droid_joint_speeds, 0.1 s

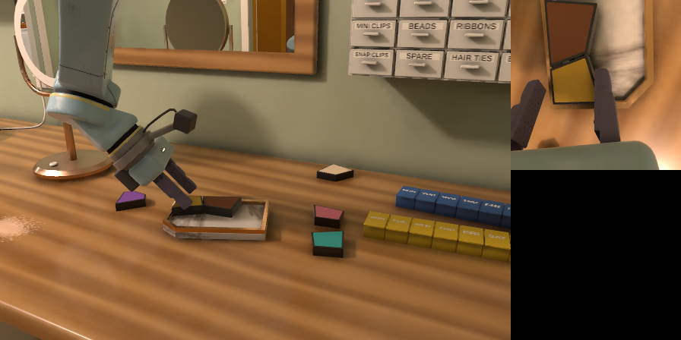R joints 10 54 39 107 -112 80 -58, 599 35 40, 32 -56 -76, -87 -49 0, 51. Torso joints 495. Camera 100 -363 306, 82 46 -33, 48 -88 -2

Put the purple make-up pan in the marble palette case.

[-0.04, -0.04, 0.08, -0.22, 0.39, 0.19, -0.13, 0.30, 0.000]
